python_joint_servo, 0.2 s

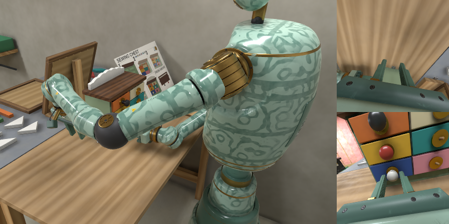R joints 25 -8 -75 63 -48 -77 -57, 471 101 64, 99 8 -10, 8 -100 0, 36. L joints 55 47 -47 77 112 -109 -31, 521 338 144, 2 -26 -97, 100 8 0, 35. Torso joints 416. Base. Camera -162 887 716, 43 -76 -49, -86 -51 5
right.servo_j([0.442, -0.141, -1.314, 1.105, -0.846, -1.345, -0.995])
right.gripper.move(0.036)
left.servo_j([0.967, 0.825, -0.820, 1.337, 1.946, -1.903, -0.550])
left.gripper.move(0.035)
torso.move(0.416)
base.move(0.000, 0.000, 0.000)

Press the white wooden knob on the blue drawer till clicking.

right.servo_j([0.454, -0.147, -1.311, 1.085, -0.845, -1.333, -0.990])
left.servo_j([0.967, 0.826, -0.820, 1.338, 1.946, -1.903, -0.549])
